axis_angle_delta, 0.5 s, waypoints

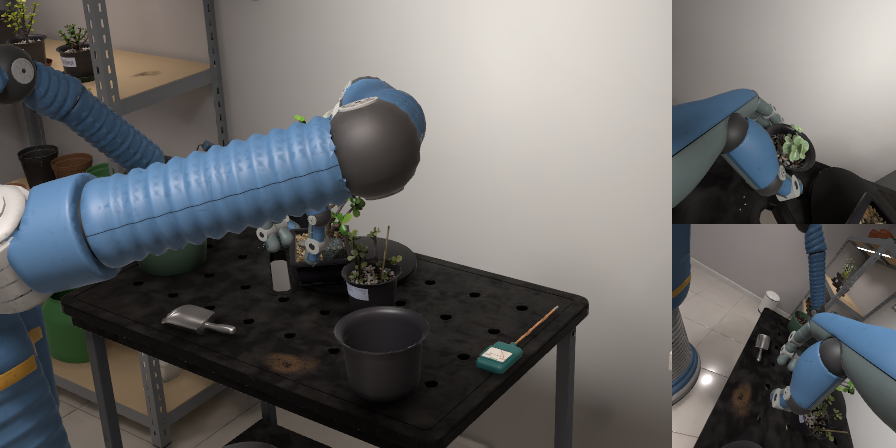R 597 -239 220, 1 7 -100, 13 99 7, 54, tips 27 35 198, 42 115 199, 11 115 199, -18 64 107. L 997 101 52, 31 -76 -58, -93 -37 0, 102, tips 27 -10 198, 41 -138 200, 11 -139 200, -18 -65 107. Camera -596 -1310 949, 71 58 -40, 61 -79 -6

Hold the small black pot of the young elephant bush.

right position: 0.0 0.0 0.0; gripper: 5.4; thumb: 0.0 0.0 0.0; index: 0.0 0.0 0.0; middle: 0.0 0.0 0.0; ring: 0.0 0.0 0.0
left position: 0.0 0.0 0.0; gripper: 7.1; thumb: 0.0 -1.3 -0.1; index: 0.0 1.3 -0.1; middle: 0.0 1.4 -0.1; ring: 0.0 0.0 -0.3
